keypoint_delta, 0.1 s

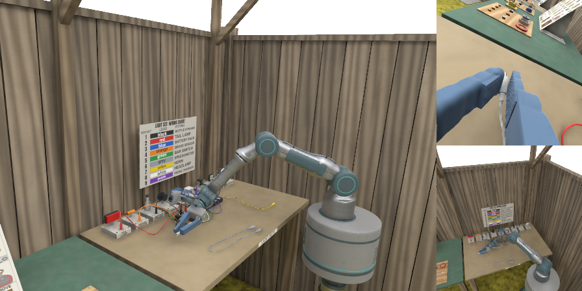R -141 706 1320, -48 37 -80, -88 -12 47, 9. Base. Camera 1619, 1 23 97, 100 -5 0

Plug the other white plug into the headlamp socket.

R511490510498505503506505498
